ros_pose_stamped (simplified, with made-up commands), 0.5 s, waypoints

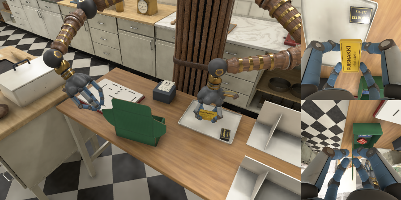R 776 -278 217, -3 61 -79, -74 52 43, 20, tips 0 -20 179, 20 0 179, 0 19 179, -20 0 179. L 515 208 103, 1 -1 -100, 63 78 0, 76, tips 0 49 178, 47 -3 178, 2 -47 178, -47 2 178. Base. Camera 1333 276 863, -69 -33 -65, -41 91 -3
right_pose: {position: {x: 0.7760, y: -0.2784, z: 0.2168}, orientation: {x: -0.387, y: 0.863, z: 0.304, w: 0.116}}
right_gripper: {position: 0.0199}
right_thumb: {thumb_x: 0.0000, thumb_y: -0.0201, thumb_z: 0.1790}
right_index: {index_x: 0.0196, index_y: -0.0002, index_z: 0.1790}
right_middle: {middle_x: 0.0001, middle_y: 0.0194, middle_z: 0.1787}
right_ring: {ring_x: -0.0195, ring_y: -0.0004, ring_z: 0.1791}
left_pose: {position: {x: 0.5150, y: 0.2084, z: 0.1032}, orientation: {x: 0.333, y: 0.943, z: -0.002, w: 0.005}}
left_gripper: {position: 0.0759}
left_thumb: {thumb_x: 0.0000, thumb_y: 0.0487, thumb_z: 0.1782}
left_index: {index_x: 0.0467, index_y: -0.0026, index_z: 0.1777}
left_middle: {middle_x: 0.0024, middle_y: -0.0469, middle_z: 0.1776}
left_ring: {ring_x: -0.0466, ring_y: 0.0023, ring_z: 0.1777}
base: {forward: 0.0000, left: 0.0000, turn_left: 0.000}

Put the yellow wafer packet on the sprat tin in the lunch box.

right_pose: {position: {x: 0.7767, y: -0.2789, z: 0.2161}, orientation: {x: -0.387, y: 0.863, z: 0.304, w: 0.116}}
right_index: {index_x: 0.0199, index_y: -0.0003, index_z: 0.1792}
right_middle: {middle_x: 0.0001, middle_y: 0.0194, middle_z: 0.1790}
right_ring: {ring_x: -0.0199, ring_y: -0.0004, ring_z: 0.1793}
left_pose: {position: {x: 0.5597, y: 0.1348, z: 0.1130}, orientation: {x: 0.052, y: 0.999, z: 0.000, w: 0.002}}
left_gripper: {position: 0.0607}
left_thumb: {thumb_x: 0.0000, thumb_y: 0.0408, thumb_z: 0.1760}
left_index: {index_x: 0.0367, index_y: 0.0084, index_z: 0.1746}
left_middle: {middle_x: -0.0074, middle_y: -0.0368, middle_z: 0.1746}
left_ring: {ring_x: -0.0375, ring_y: -0.0075, ring_z: 0.1747}
